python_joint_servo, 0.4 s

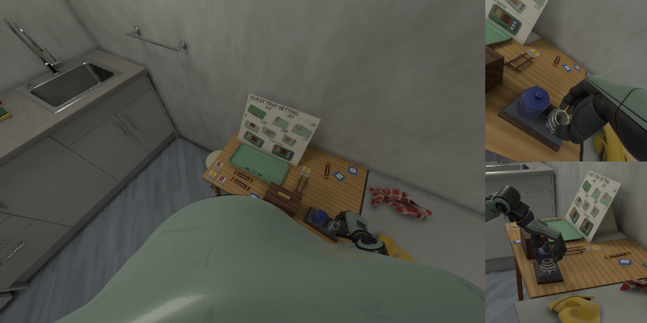R joints 95 4 110 29 -89 -44, 149 -465 82, 2 1 -100, 71 -70 0, 36, tips 20 26 149, 31 80 151, 8 80 150, -13 49 73. Torso joints 673. Base. Camera 97 -13 858, 51 -10 -85, -18 -98 0
arm.servo_j([1.661, 0.077, 1.916, 0.497, -1.556, -0.768])
arm.gripper.move(0.036)
arm.move_thumb(0.020, 0.026, 0.149)
arm.move_index(0.031, 0.080, 0.151)
arm.move_middle(0.008, 0.080, 0.150)
arm.move_ring(-0.013, 0.049, 0.073)
torso.move(0.673)
base.move(0.000, 0.000, 0.000)

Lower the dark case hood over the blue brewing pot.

arm.servo_j([1.608, 0.059, 2.087, 0.482, -1.672, -0.666])
arm.gripper.move(0.047)
arm.move_thumb(0.019, 0.023, 0.149)
arm.move_index(0.031, 0.089, 0.150)
arm.move_middle(0.008, 0.088, 0.150)
arm.move_ring(-0.013, 0.048, 0.078)
base.move(0.000, 0.000, 0.001)
